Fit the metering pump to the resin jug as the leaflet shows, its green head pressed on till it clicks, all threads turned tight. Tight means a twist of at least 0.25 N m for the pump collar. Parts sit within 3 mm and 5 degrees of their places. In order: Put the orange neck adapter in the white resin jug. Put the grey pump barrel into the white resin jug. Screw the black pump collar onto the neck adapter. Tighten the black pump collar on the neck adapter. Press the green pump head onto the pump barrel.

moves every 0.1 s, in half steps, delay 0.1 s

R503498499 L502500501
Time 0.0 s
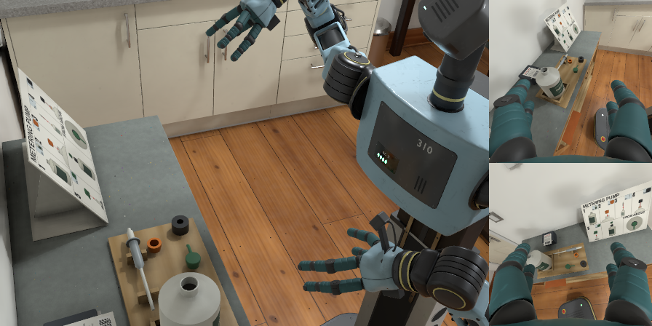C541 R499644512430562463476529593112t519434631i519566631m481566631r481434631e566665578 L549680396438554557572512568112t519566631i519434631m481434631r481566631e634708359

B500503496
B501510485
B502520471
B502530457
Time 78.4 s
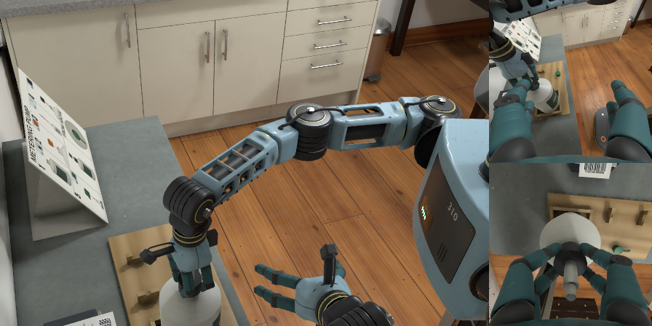C541 R487718410499600500457499590022t520481629i519520630m481519630r481480630e543665463 L535685388476554581597511521112t519566631i519434631m481434631r481566631e588712314

Rt499511497i501481493m501481493r501519493
Rt500501500i500498500m500498500r500502500
R502502501500498500500t500498500i500502500m500502500r500498500
Rt500496500i500504500m500504500r500496500
Rt499490500i500510500m500510500r500491500
Rt499487501i500512500m500512500r500488500
Rt499491501m500512500
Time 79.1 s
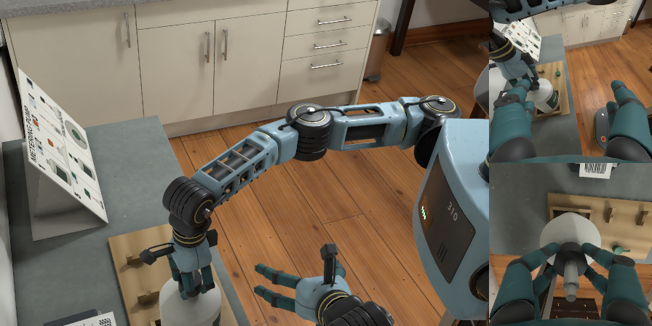C541 R487719410500600500456499590037t520473630i519526631m481526631r481473630e543665463 L535685388476554581597511521112t519566631i519434631m481434631r481566631e588712314

R503498503i500505500m500506500r500495501
Rm500501501r500499501
Rm500499500
hold
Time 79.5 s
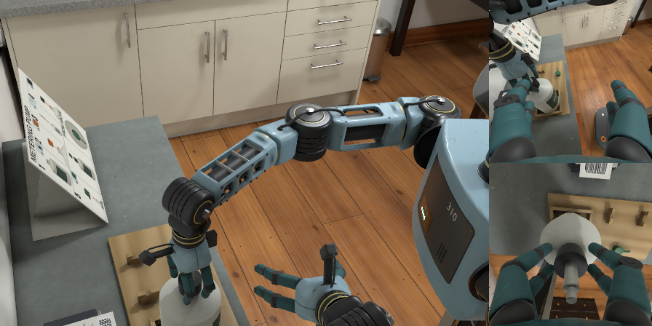C541 R487719410499600500456499590050t519467631i519533631m481534631r481467631e543665463 L535685388476554581597511521112t519566631i519434631m481434631r481566631e588712314

hold
R504474502
R504446502
R504412502
R502394505
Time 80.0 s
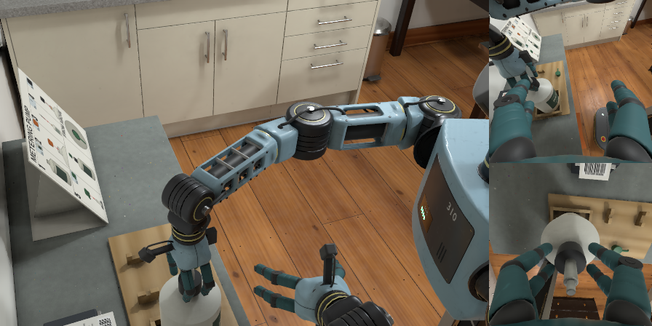C541 R487712410499600500456499590050t519467631i519533631m481533631r481467631e543661462 L535685388476554581597511521112t519566631i519434631m481434631r481566631e588712314

R501394513497496503500
R494410528495492507500
R483438554491484516500
R472466579486476522500i500499500m500499500r500501500
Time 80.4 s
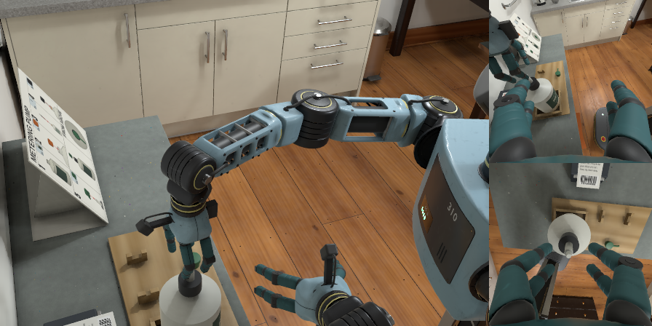C541 R486697412497600498453500588050t519467631i519533631m481533631r481467631e543654466 L535685388476554581597511521112t519566631i519434631m481434631r481566631e588712314

R466492597482470527500t500504500i500494500m500494500r500507499
R465506600479468528500t500500501i500500501m500500501r500501500
R471516596479466528500t500501500i500500501m500500501
R479522591478466525500t500499500i500502500m500502500
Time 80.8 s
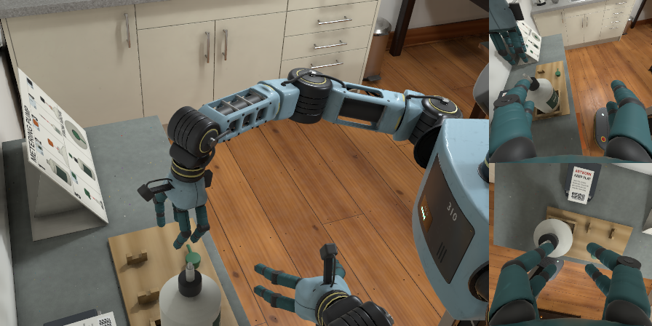C541 R479695426483598486439500579046t519468631i519531631m481531631r481470631e544657489 L535685389476554581597511521112t519566631i519434631m481434631r481566631e588712314

R489528585478466525500
R495532581476468524500
R504534576474468524500
R510538572473468521500
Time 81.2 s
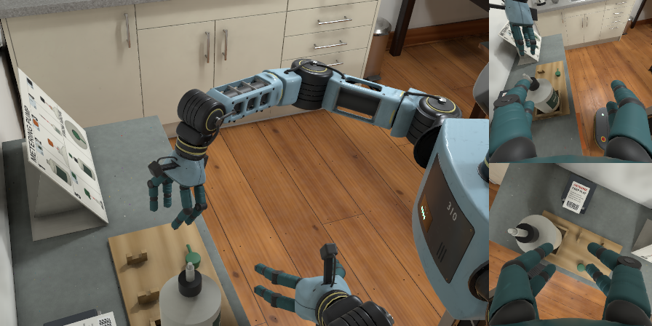C541 R477700440473591469425500566048t519468631i519532631m481532631r481468631e550664508 L535685388476554581597511521112t519566631i519434631m481434631r481566631e588712314

R518540569471468520500
R522544564470468519500
R525546561469468517500
R527548558469468517500
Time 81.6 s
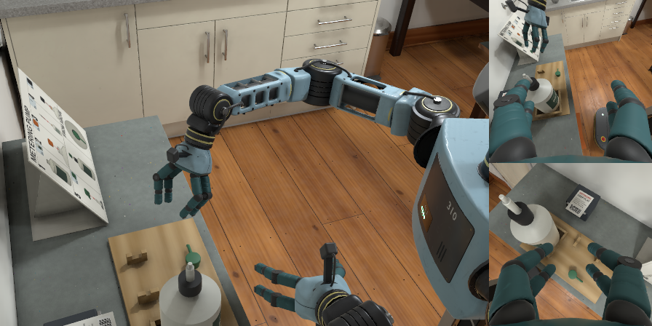C541 R479707451471581449414500550048t519468631i519532631m481532631r481468631e560673522 L535685389476554581597511521112t519566631i519434631m481434631r481566631e588712314

R528548556469468515500
R527550553469468515500
R524548545473472512500
R519544537476476509500
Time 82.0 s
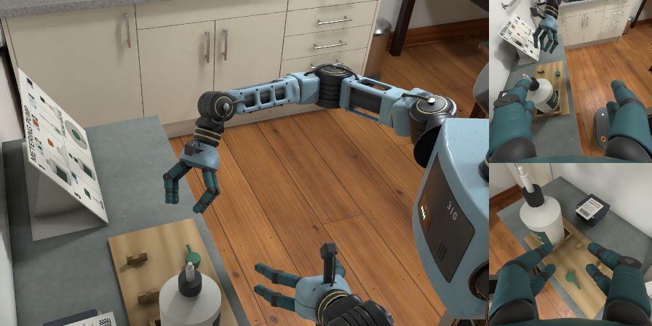C541 R483715460476568431406500533048t519468631i519532631m481532631r481468631e568680528 L535685389476554581597511521112t519566631i519434631m481434631r481566631e588712314

R516538524482482505500
R511530514488488503500
R507518505
R504510502
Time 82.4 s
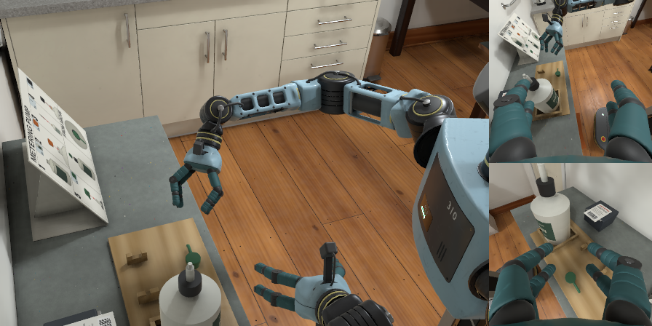C541 R485721464481560422403500524048t519468631i519532631m481532631r481468631e570684528 L535685389476554581597511521112t519566631i519434631m481434631r481566631e588712314

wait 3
R503498499
hold
R503498497
R502498496
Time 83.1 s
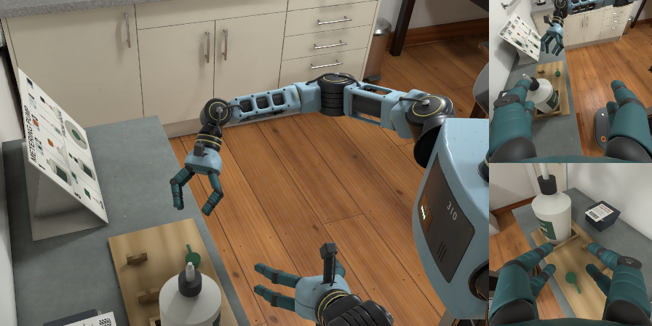C541 R485722464481559422403500523048t519468631i519532631m481532631r481468631e570684528 L535685389476554581597511521112t519566631i519434631m481434631r481566631e588712314

R502498496
hold
hold
hold
R503504499e495504498 L503506499e500506500
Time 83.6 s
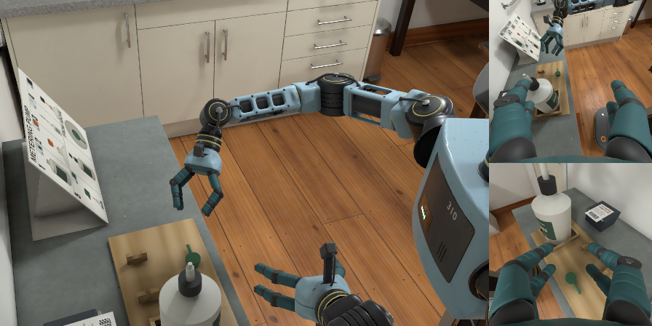C541 R485722464481559422403500523048t519468631i519532631m481532631r481468631e570684527 L535685389476554581597511521112t519566631i519434631m481434631r481566631e588712314

R503518499e496518498 L503520499e500520500
R503536499e496536498 L503536499e500536500
R503552499e497550497 L503552499e504550502
R503560499e495556496 L503560499e506556501
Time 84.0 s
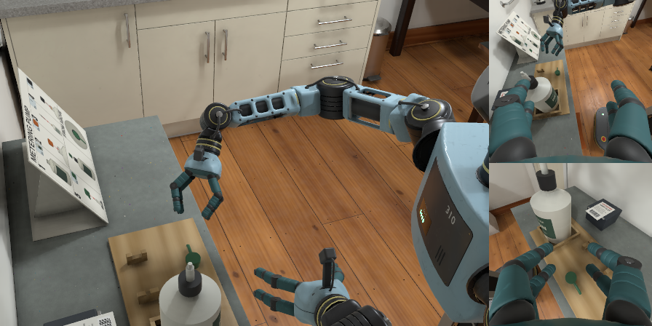C541 R485727464481559422403500523048t519468631i519532631m481532631r481468631e570689527 L535690389476554581597511521112t519566631i519434631m481434631r481566631e589717314

R503560499e495556496 L503562499e506556501
R503556499e497556497 L503556499e502554501
R503552499e497554497 L503552499e497552501
R503552499e497554497 L503552499e497552501
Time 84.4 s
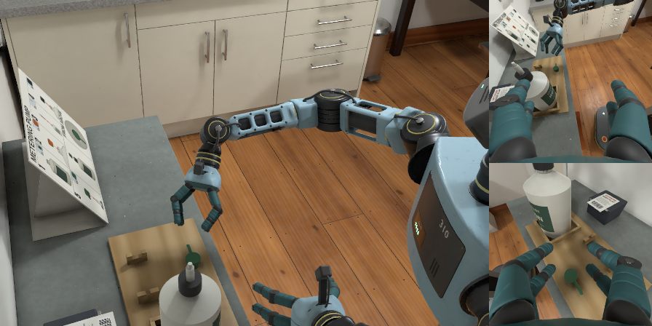C541 R485737464481559422403500523048t519468631i519532631m481532631r481468631e570698527 L535700389476554581597511521112t519566631i519434631m481434631r481566631e590727314

R503552499e497554497 L503552499e497552501
R502550501e497552497 L503552499e498552499
R502550501e496552498 L503550499e497552501
R503544499e496550498 L503544499e491548500
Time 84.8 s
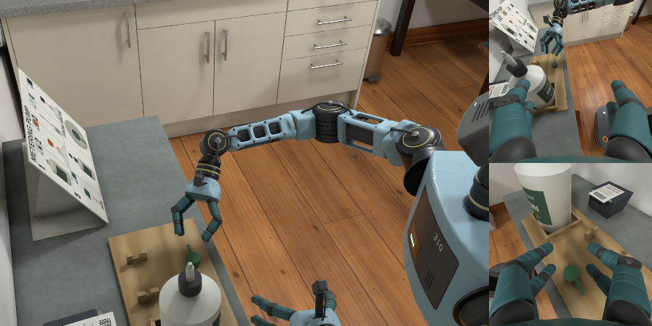C541 R485746464481559422403500523048t519468631i519532631m481532631r481468631e570707527 L535709389476554581597511521112t519566631i519434631m481434631r481566631e590736314

R503530499e496542498 L502532501e487540501
L502516501
hold
hold
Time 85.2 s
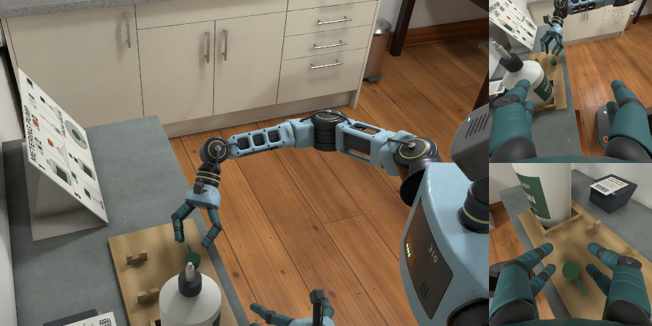C541 R485750464481559422403500523048t519468631i519532631m481532631r481468631e570712527 L535713389476554581597511521112t519566631i519434631m481434631r481566631e588740314

hold
R501520494t500502500i500497500m500497500r500503500
R499540487t500506499i500491498m500490498r500510498
R498558484t500503500i500496500m500496500r500505500
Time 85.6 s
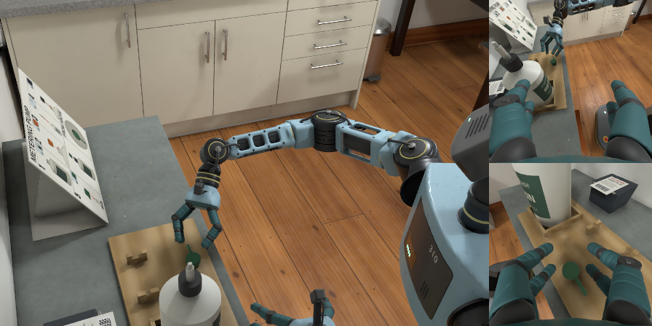C541 R485752463481559422403500523044t519470631i519530631m481530631r481471631e569713527 L535713389476554581597511521112t519566631i519434631m481434631r481566631e588740314

R499562487t500499500i500501500m500501500r500498500
R501554492t500498501m500504501r500495501
R502540495
R503524499
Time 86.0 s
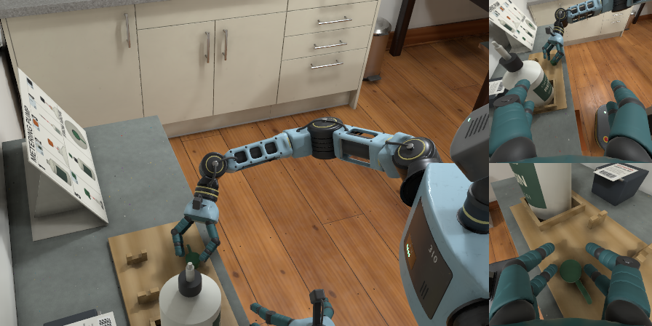C541 R485762461481559421403500523044t519470631i519530631m481530631r481470631e568717524 L535713389476554581597511521112t519566631i519434631m481434631r481566631e588741314

hold
hold
Rt500506500i500495501m500495500r500505500
Ri500491501
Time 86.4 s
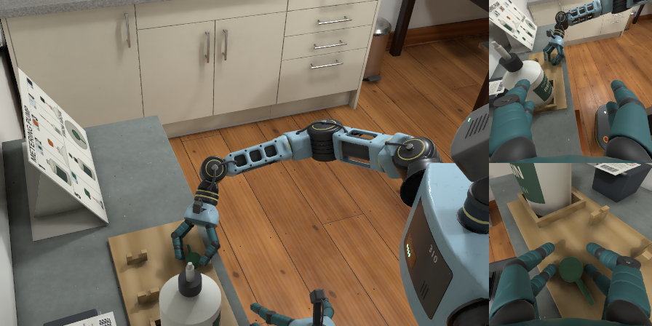C541 R485763461481559422403500523043t519471631i519530631m481529631r481470631e568718524 L535713389476554581597511521112t519566631i519434631m481434631r481566631e588741314

Rt500506500i500495500m500495500r500505500
Rt500505500i500495500m500495500r500506500
Rt500501500m500499500r500502500
Rt500506498i500490497m500490497r500510497
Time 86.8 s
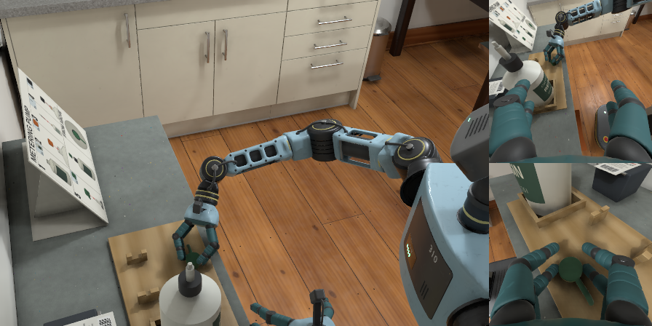C541 R485763461481559422403500523029t519478631i519523631m481526631r481474632e568718524 L535713389476554581597511521112t519566631i519434631m481434631r481566631e588741314

Rt500512495i500481493m500480493r500520493
Rt500515494i500477490m500475490r500525490
Rt500509497i500485494m500478492r500522492
Rt500491504i500513505m500497501r500503500
